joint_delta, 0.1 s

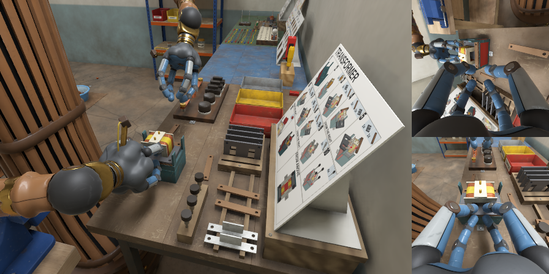R joints 93 43 -112 110 99 -71 56, 467 -127 100, -7 88 -47, 73 -27 -62, 21, tips 0 -20 178, 21 0 179, 0 20 179, -21 0 179. L joints 77 74 -117 134 83 -42 12, 448 102 185, 6 -70 -71, -75 43 -50, 35, tips 0 28 179, 28 0 178, 0 -28 179, -27 0 179. Torso joints 471. Base. Camera 788 -573 542, -27 77 -58, 95 32 0

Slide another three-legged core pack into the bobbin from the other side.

R505511515503516485498502t500498500i502500499m500502500r498500500 L500500500500500500500499t500500500i500500500m500499500r500500499 B500500500
